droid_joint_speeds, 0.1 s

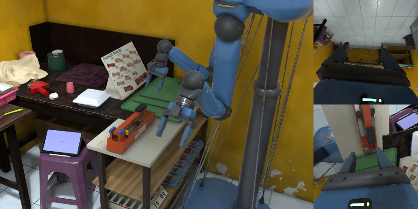R joints -28 8 121 0 -114 128, 445 -23 234, 22 12 -97, 96 -19 20, 60. L joints 66 -7 145 0 -104 0, 228 544 298, 23 52 -82, -91 41 0, 94. Torso joints 721. Base. Camera 38 1522 932, 22 -87 -45, -97 -25 2

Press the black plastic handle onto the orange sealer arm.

done
